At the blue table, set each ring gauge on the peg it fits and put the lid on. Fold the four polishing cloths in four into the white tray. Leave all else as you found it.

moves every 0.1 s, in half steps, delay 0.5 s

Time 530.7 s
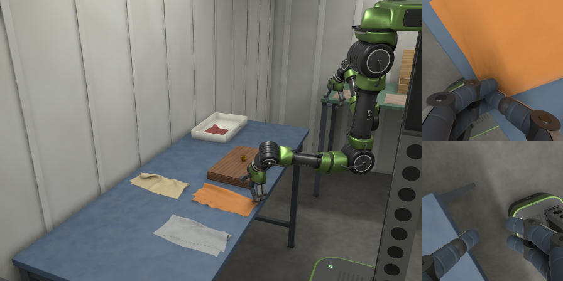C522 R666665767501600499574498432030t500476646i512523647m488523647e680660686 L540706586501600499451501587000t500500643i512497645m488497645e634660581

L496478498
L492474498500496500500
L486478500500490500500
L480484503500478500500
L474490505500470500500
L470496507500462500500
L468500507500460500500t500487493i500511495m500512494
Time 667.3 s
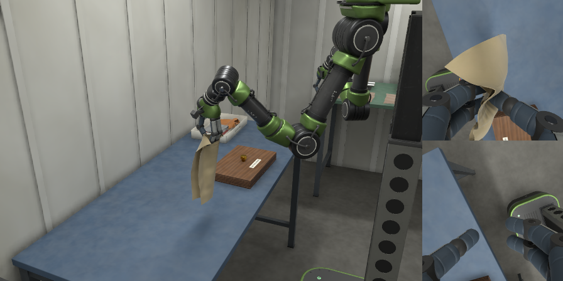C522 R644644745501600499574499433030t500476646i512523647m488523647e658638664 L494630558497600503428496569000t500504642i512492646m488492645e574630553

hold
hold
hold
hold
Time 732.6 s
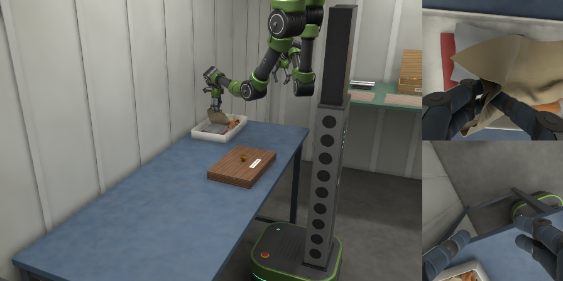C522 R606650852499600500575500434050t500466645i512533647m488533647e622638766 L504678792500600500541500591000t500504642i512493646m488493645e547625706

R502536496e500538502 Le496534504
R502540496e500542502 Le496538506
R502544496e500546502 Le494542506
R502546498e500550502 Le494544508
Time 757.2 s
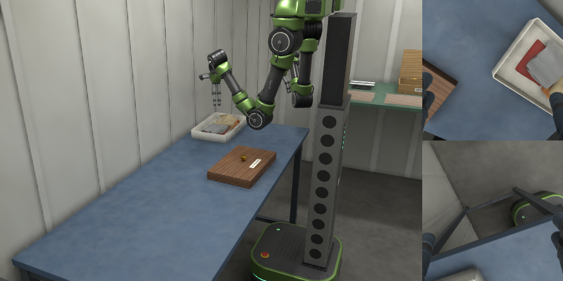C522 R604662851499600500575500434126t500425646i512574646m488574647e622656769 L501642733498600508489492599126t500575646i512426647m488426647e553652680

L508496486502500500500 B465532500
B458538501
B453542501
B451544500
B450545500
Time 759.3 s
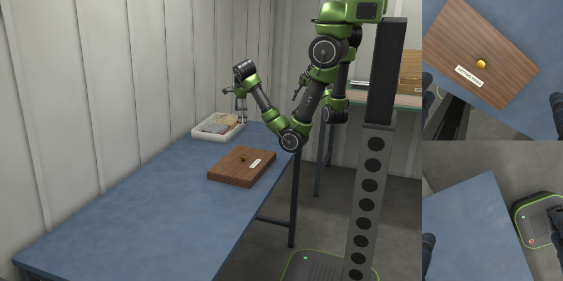C522 R630663784500600499575500434126t500425646i512574646m488574647e650656700 L528643665499600507489492599126t500575646i512426647m488426647e581652611

B467562499
B467561500
B468560500
B470558499
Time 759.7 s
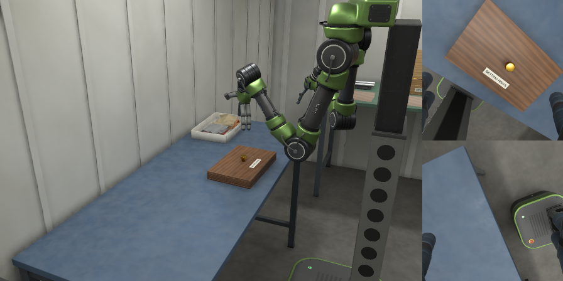C522 R632662760499600500575501434126t500425646i512574646m488574647e651656678 L530642641498600508489491599126t500575646i512426647m488426647e582652589

B472553499
B475546500
B479539500
B483531500
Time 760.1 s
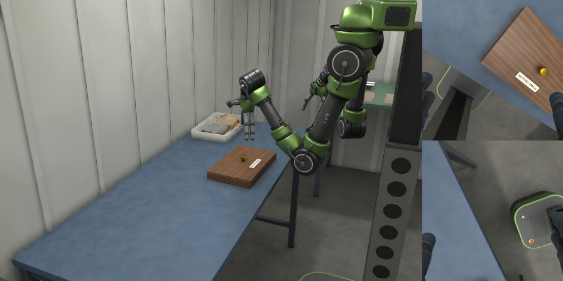C522 R634662732499600500575500434126t500425646i512574646m488574647e653656649 L532642613499600508489492599126t500575646i512426647m488426647e584652561

B488522499
B494512500
hold
hold
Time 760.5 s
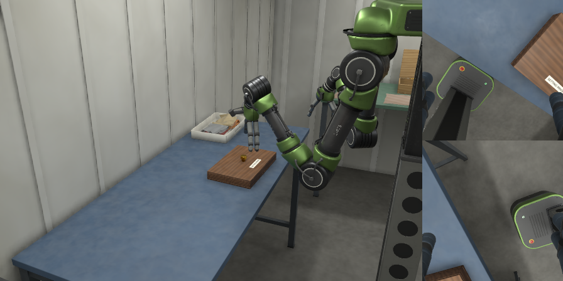C522 R635662706499600500575501434126t500425646i512574646m488574647e654656624 L533642587499600509489491599126t500575646i512426647m488426647e585652536

hold
hold
hold
hold
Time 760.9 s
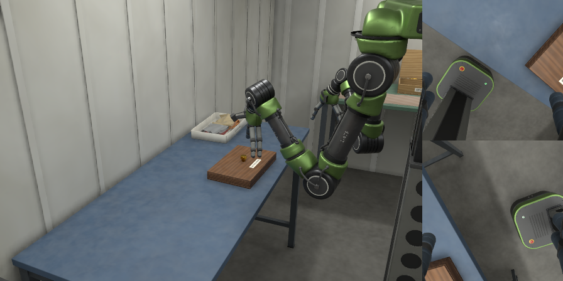C522 R636662694499600500575501434126t500425646i512574646m488574647e655656613 L534642576499600509489491599126t500575646i512426647m488426647e585652524

hold
hold
hold
hold
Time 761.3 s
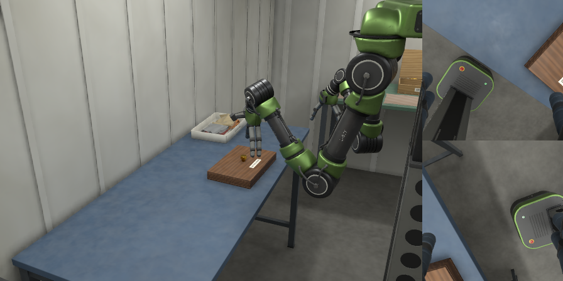C522 R636663696499600500575500434126t500425646i512574646m488574647e655656613 L533642578499600508489492599126t500575646i512426647m488426647e585652524

hold
hold
hold
hold
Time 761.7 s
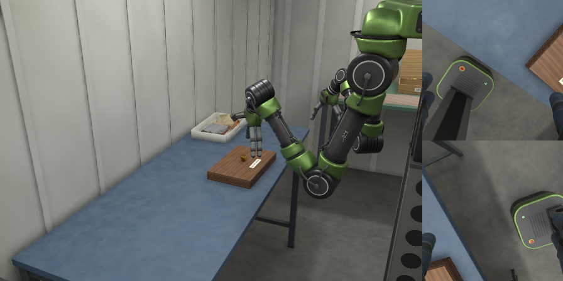C522 R636662695499600500575500434126t500425646i512574646m488574647e655656613 L534642577499600508489492599126t500575646i512426647m488426647e585652524

hold
hold
hold
hold
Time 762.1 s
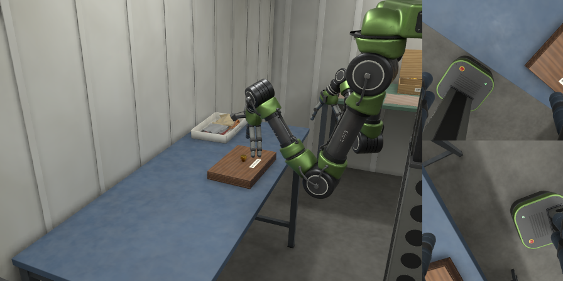C522 R636662695499600500575500434126t500425646i512574646m488574647e655656613 L533642577499600508489492599126t500575646i512426647m488426647e585652524

hold
hold
hold
hold
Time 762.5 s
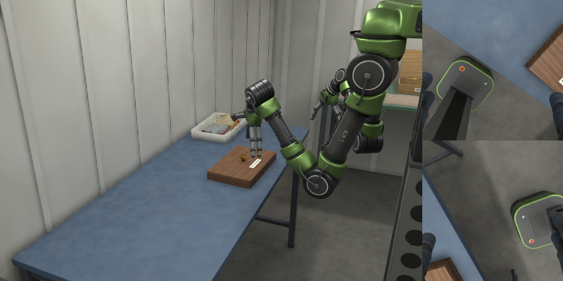C522 R636662695499600500575500434126t500425646i512574646m488574647e655656613 L533642577499600508489492599126t500575646i512426647m488426647e585652524

hold
hold
hold
hold
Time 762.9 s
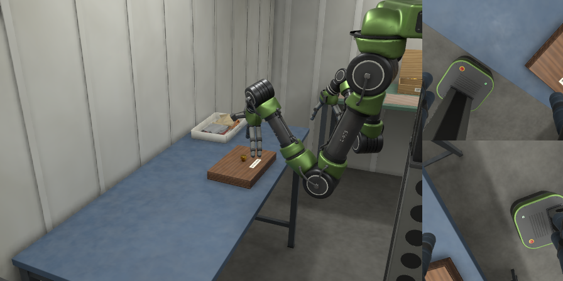C522 R636662695499600500575500434126t500425646i512574646m488574647e655656613 L533642577499600508489492599126t500575646i512426647m488426647e585652524

done
